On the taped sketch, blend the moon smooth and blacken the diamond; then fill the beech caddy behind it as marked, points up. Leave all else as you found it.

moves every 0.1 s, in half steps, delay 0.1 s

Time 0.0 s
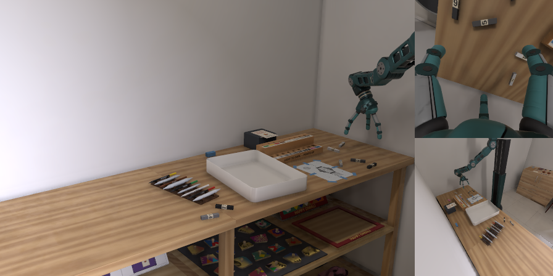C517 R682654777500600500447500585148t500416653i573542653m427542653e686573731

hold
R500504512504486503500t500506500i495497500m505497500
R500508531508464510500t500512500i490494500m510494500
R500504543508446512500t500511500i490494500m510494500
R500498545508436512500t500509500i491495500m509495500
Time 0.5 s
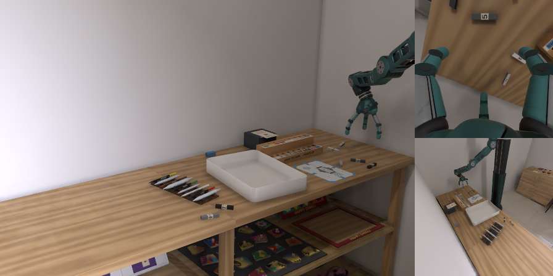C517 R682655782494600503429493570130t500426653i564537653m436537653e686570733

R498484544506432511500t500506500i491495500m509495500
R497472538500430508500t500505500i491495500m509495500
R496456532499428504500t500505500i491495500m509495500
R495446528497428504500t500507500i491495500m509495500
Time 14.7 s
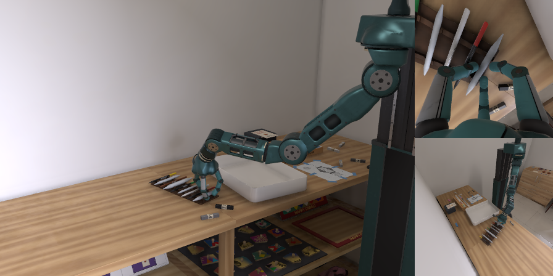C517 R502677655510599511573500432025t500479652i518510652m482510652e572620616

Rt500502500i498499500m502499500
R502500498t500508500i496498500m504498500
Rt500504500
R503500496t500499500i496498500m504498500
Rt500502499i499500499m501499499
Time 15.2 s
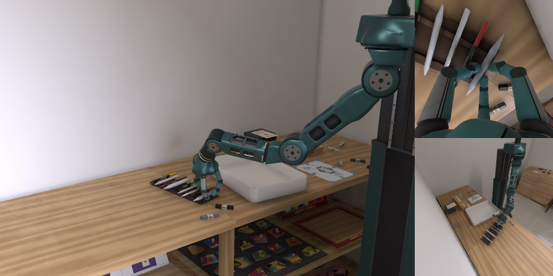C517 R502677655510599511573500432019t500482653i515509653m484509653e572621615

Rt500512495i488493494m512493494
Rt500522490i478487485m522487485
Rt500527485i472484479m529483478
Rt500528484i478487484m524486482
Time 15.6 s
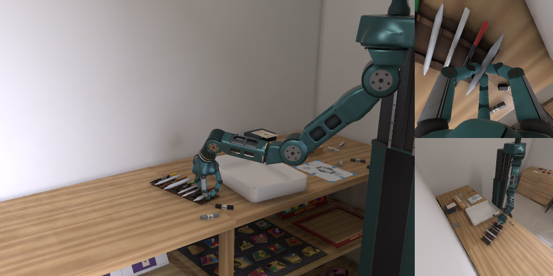C517 R502677654510599511573500432007t500482653i507504648m492505649e572621615

Rt500528483i482489486m517490488
R500494502i483489487m516490489
R503470507500502502500i483489487m515490489
R510442514503508507500t500528484i480488483m520489484
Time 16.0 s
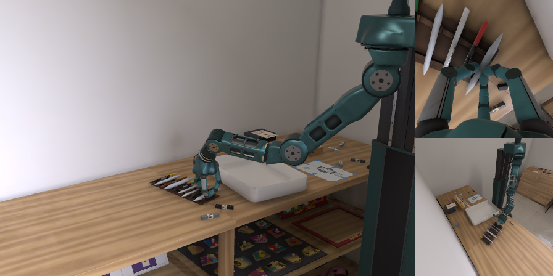C517 R502676655510599511573500432005t500481653i506504648m494503648e573621616

R529428538512526514500
R553426563518542524500
R571434575518550532500
R581444577520554536500
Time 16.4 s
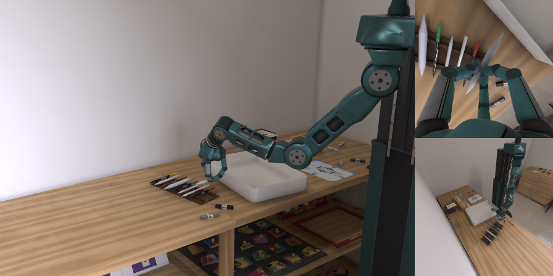C517 R510661665499598519555516418005t500481653i506504648m494503648e581628616

R587458578519552538500
R593468579516550542500
R595480577515546541500
R598488576515542539500
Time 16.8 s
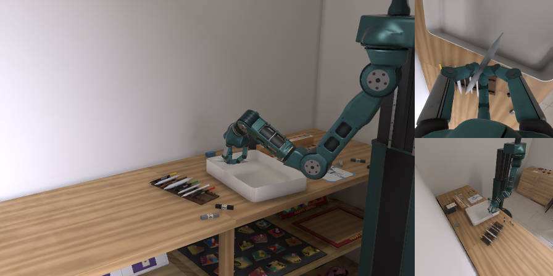C517 R529652682480591535512538408005t500481653i506504648m494503648e597636616

R598494576517538538500
R600498576519536538500
R600498572520536536500
R599496570518538534500
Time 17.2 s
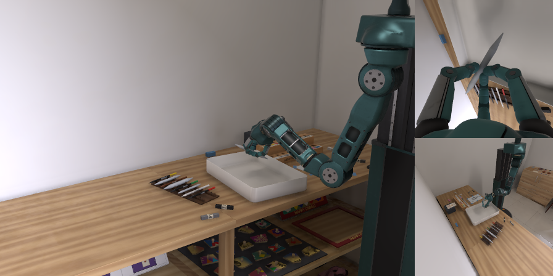C517 R551650699467578554474547416005t500481653i506504648m494503648e612641612

R598500572518538534500
R596502573518540536500
R596508575515542541500
R593510577512542545500
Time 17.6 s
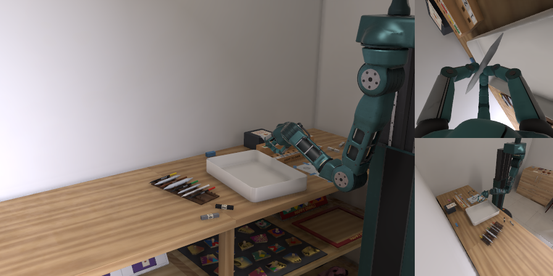C517 R572650715466560572439544435005t500481653i506504648m494503648e619643611

R594514575511540549500
R596516575511540551500
R595518567511540549500
R589520558510538545500
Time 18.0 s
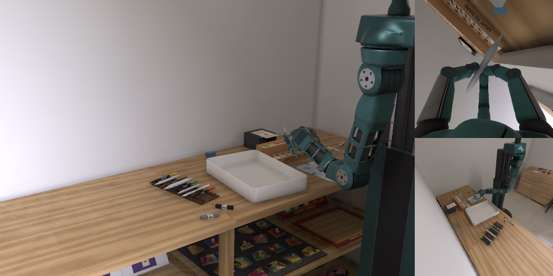C517 R594653732471542586410520460005t500481653i506504648m494503648e621642616

R569528542508530534500
R546534525506520522500
R522534510504510511500
R508530501
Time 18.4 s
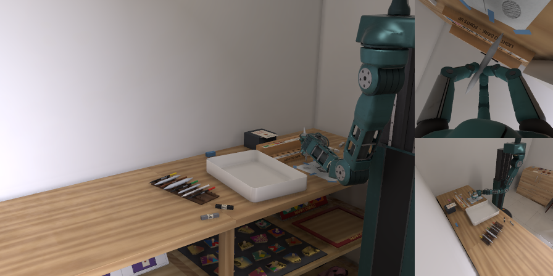C517 R607659740480531593402501479005t500481653i506504648m494503648e622641619

R500518500
hold
R498500500
hold
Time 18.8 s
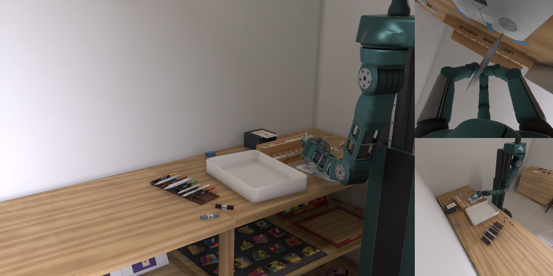C517 R608662740480531593402500479005t500481653i506504648m494503648e621641620

hold
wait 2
R502510500502500502500
R502518498504502503500
R500516498
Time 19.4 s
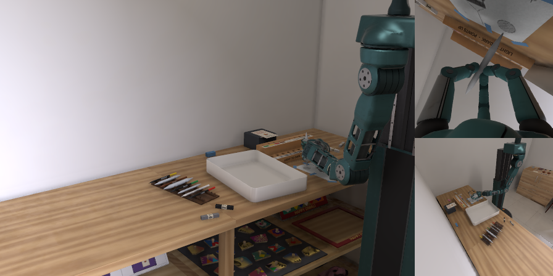C517 R608664740481529594402499480005t500481653i506504648m494503648e622641619

R498510500
R500506500
R500504500
hold
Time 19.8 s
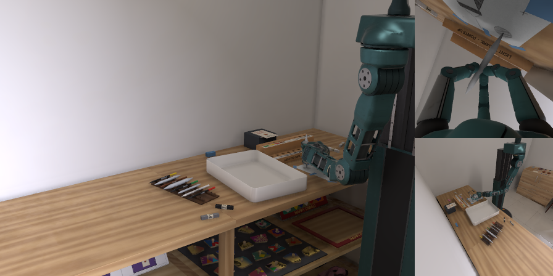C517 R608665740481529594402499480005t500481653i506504648m494503648e621641620

hold
R503504494
R505504493
R503504496
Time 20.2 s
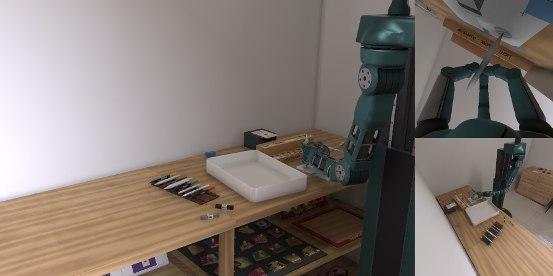C517 R608665739481529594402499480005t500481653i506503648m494503647e622641619

hold
R498504500
R498504498
R501504496
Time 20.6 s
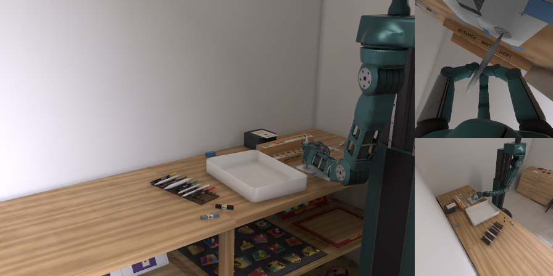C517 R608665739481529594402499480005t500481653i506503648m494503647e622641619

R503504494
hold
R504504499
R506504501
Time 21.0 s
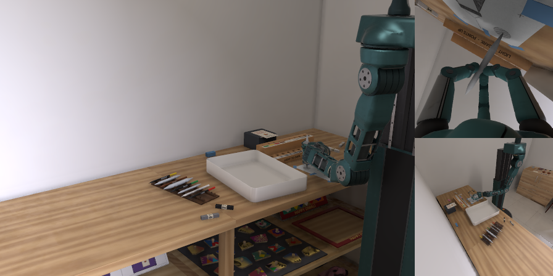C517 R608665739481529594402499480005t500481653i506504648m494503647e622641618

hold
R501504504
hold
R497504504
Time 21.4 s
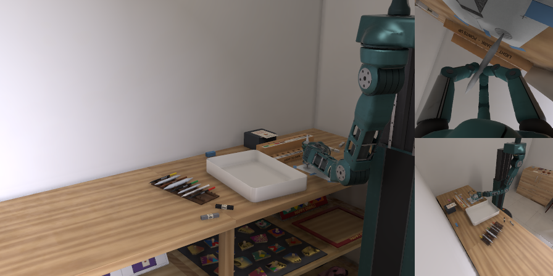C517 R609665739481529594402499480005t500481653i506503648m494503647e622641619

R496504501
R494502499
R493502495
R495502493
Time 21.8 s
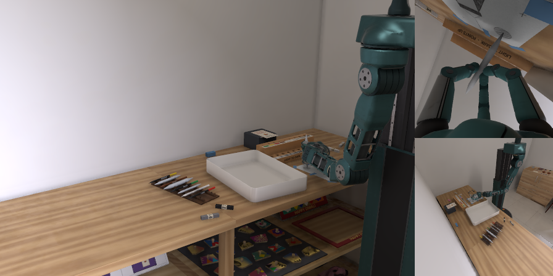C517 R607665739481529594402500480005t500481653i506503648m494503647e621641619

R500504492
R506504491
R509504494
R512504500
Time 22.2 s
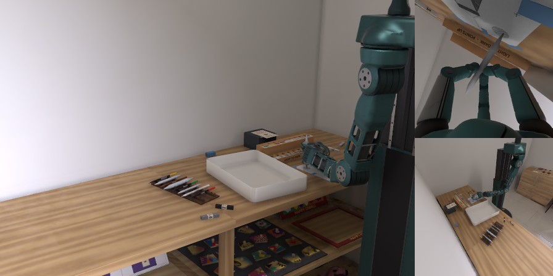C517 R608665738481529594402500480005t500481653i506503648m494503647e622642618

R511504504
R507504507
R502504511
R498502510
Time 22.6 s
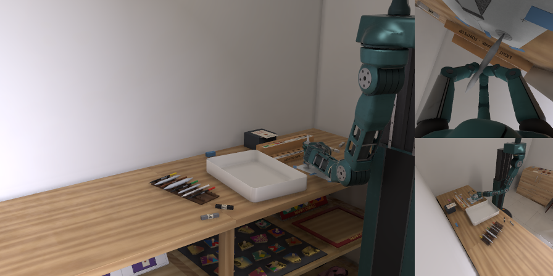C517 R609666740481529594402499480005t500481653i506503648m494503647e622641619

R493502507
R487502502
R486502497
R490502490
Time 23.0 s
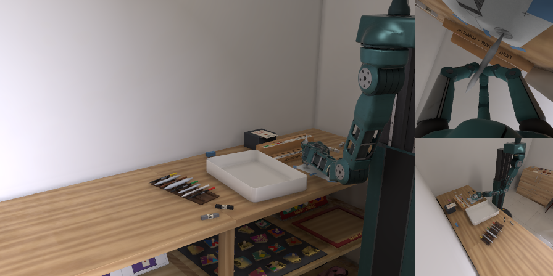C517 R607666740481529594402500480005t500481653i506503648m494503647e621641620

R497502485
R505502485
R510502488
R515504495
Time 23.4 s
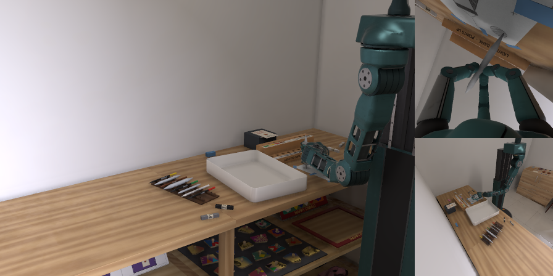C517 R607665737481529594402500480005t500481653i506503648m494503647e622642617

R518502501
R515502509
R510502514
R501502516
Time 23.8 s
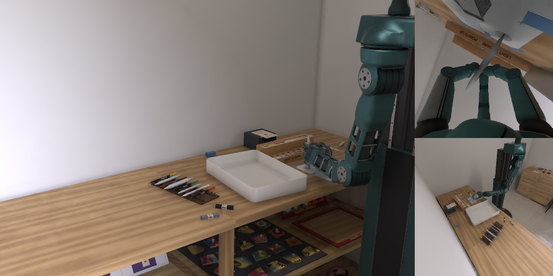C517 R610666739481529594402499480005t500481653i506503648m494503647e622642618

R493502517
R486500512
R481500503
R481502492
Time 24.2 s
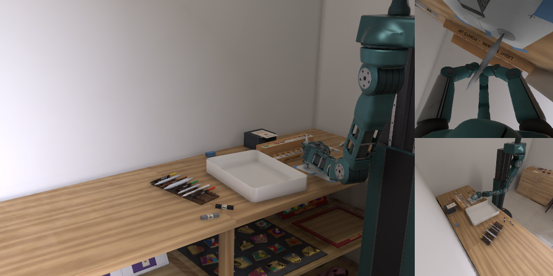C517 R608666741481529594402500480005t500481653i506503648m494503647e621641621

R485502485
R496502481
R505502483
R506502489
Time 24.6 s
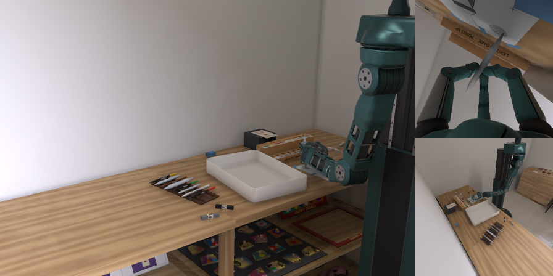C517 R606665738481529594402500480005t500481653i506503648m494503647e621642618

hold
hold
hold
R508502500
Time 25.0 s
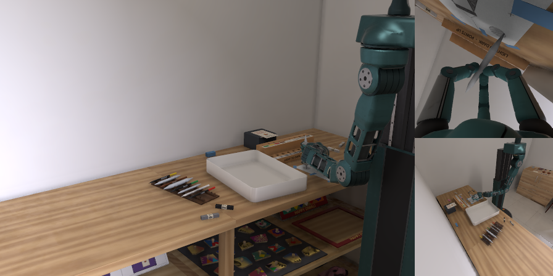C517 R607666737481529594402500480005t500481653i506503648m494503647e622642618

R516504499
R520504504
R520504510
R512502521
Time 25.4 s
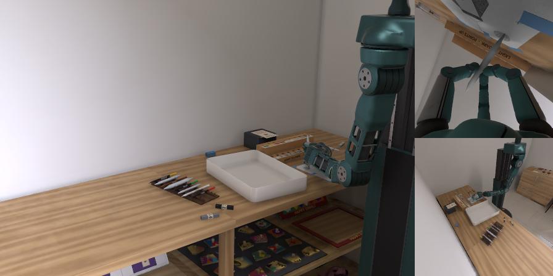C517 R610666738481529594402499480005t500481653i506503648m494503647e622642618

R501502525
R490500522
R479500514
R475502503
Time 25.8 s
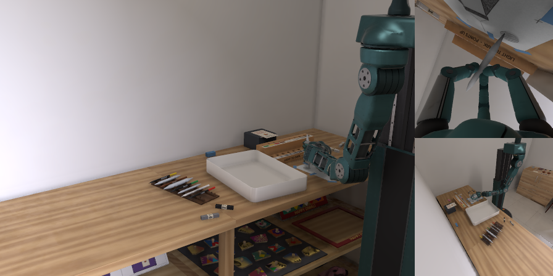C517 R609666743481529594402500480005t500481653i506503647m494503647e621640622

R475502491
R483502481
R493502474
R505502472
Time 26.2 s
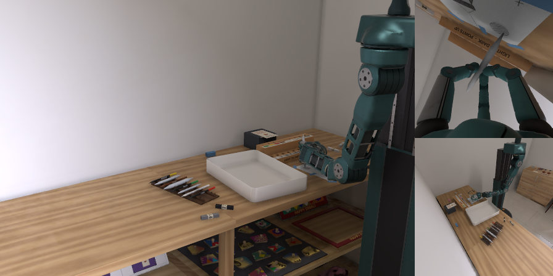C517 R605666740481529594402500480005t500481653i506503647m494503647e620641620

R517504477
R527504489
R530504502
R526502515
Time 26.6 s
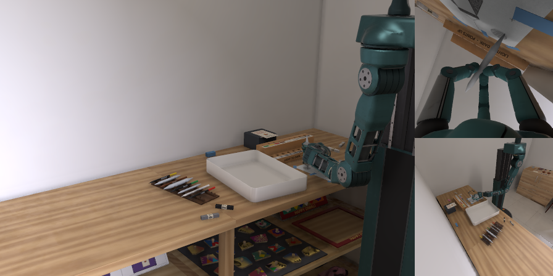C517 R610666737481529594402499480005t500481653i506503647m494503647e623642617

R516502525
R500502531
R487502528
R475500516
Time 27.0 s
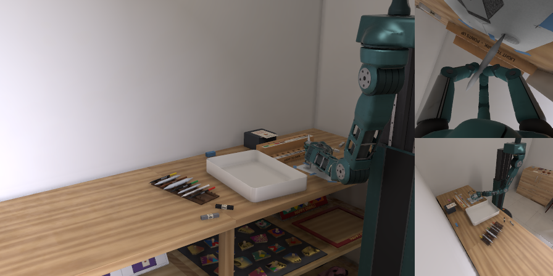C517 R610666743481529594402500480005t500481653i506503647m494503647e622640622

R469500502
R472502487
R480502476
R495502471
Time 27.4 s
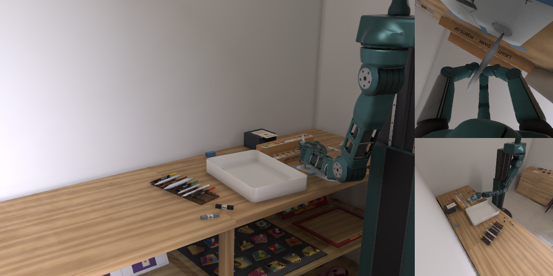C517 R605666741481529594402500480005t500481653i506503647m494503647e620640621

R508502469
R521504477
R531504488
R532502504
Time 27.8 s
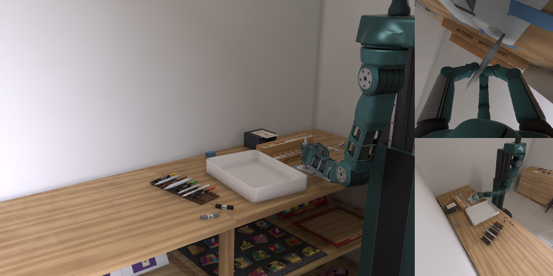C517 R608666736481529594402499480005t500481653i506503647m494503647e622642616

R527502517
R515502527
R500502531
R485500526
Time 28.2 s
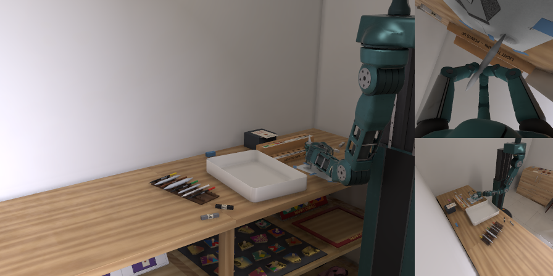C517 R611666741481529594402499480005t500481653i506503647m494503647e622641621

R475500516
R469500500
R474502487
R484502477
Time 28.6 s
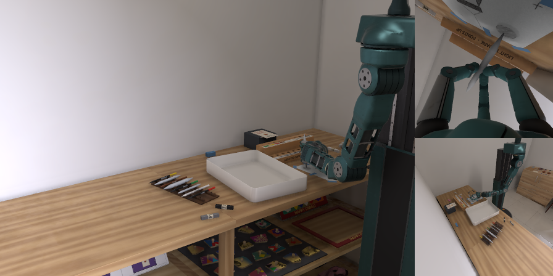C517 R606666742481529594402500480005t500481653i506503647m494503647e620640622

R495502471
R509502473
R520504479
R526504491
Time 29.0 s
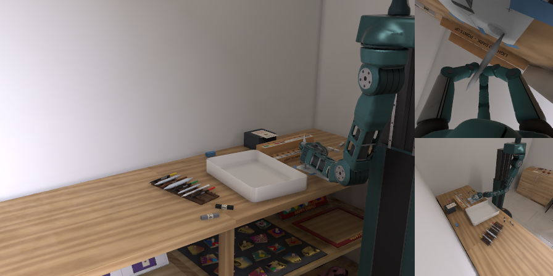C517 R607666737481529594402500480005t500481653i506503647m494503647e622642617

R526502503
R522502514
R512502523
R499502524
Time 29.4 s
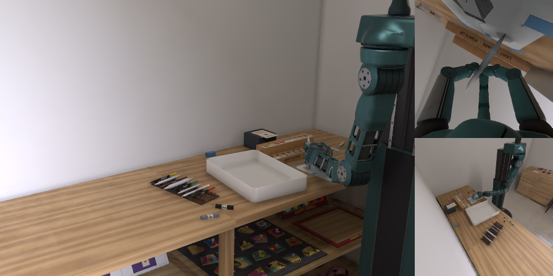C517 R611666740481529594402499480005t500481653i506503647m494503647e622641619

R488500522
R480500510
R480500498
R489502496
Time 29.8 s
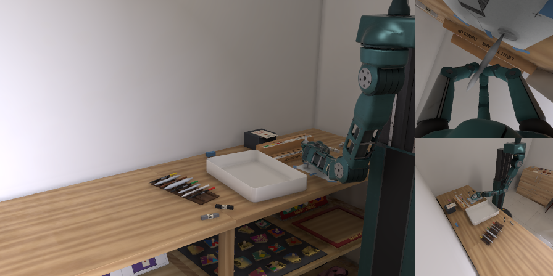C517 R607666742481529594402500480005t500481653i506503647m494503647e621640622

hold
hold
hold
R493502497
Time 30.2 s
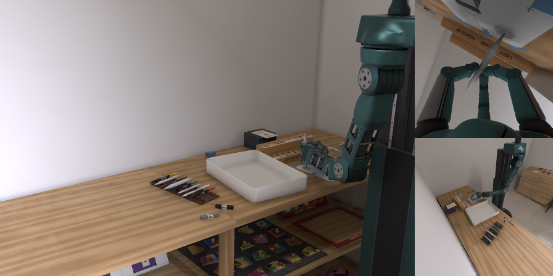C517 R607666742481529594402500480005t500481653i506503647m494503647e621640622

R487504493
R495504485
R508504479
R516504483
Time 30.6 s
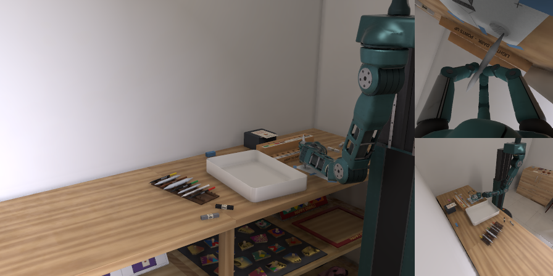C517 R606666740481529594402500480005t500481653i506503647m494503647e621641620

R520504492
R520504504
R518504512
R509504516
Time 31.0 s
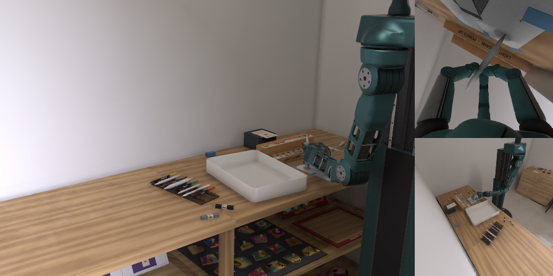C517 R609666740481529594402499480005t500481653i506503647m494503647e622641619

R501502516
R491502513
R486502508
R485502501
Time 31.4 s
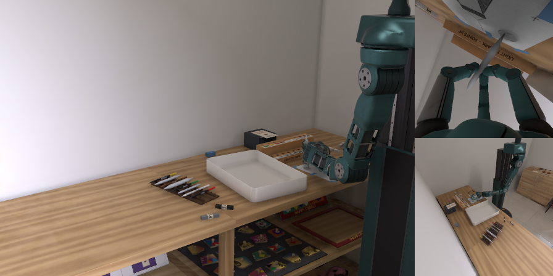C517 R608666742481529594402500480005t500481653i505503647m494503647e621640622

R487502493
R492502488
R499504485
R505504487
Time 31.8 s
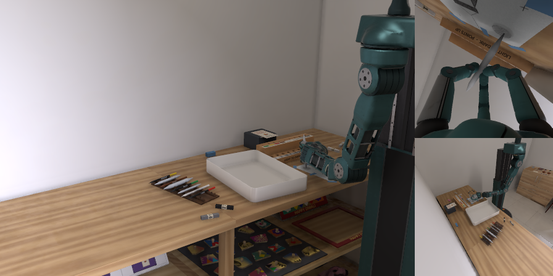C517 R606666741481529594402500480005t500481653i506503647m494503647e621641621

R510504490
R513504494
R514504501i481489485
R511504506
